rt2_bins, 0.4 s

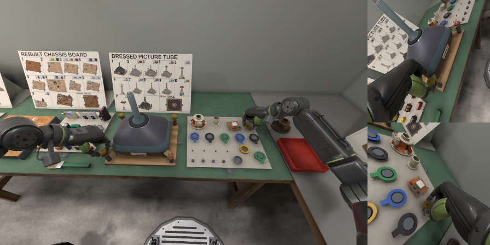R 559 -299 17, 1 0 -100, 82 58 1, 10, tips 15 28 124, 15 63 125, 6 44 71, -10 40 63, -21 39 57. L 364 316 76, 2 1 -100, -77 64 -1, 10, tips 16 -29 124, 16 -64 125, 7 -45 63, -10 -43 56, -22 -42 51. Base. Head 2 47. Camera 101 3 524, 68 2 -73, 3 -100 0

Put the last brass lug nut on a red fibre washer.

0 127 128 149 128 128 138 255 128 128 128 128 127 128 128 128 124 128 128 125 128 128 126 128 128 128 128 128 128 255 128 128 128 128 128 128 128 128 128 128 128 128 128 128 128 128 128 128 128 128
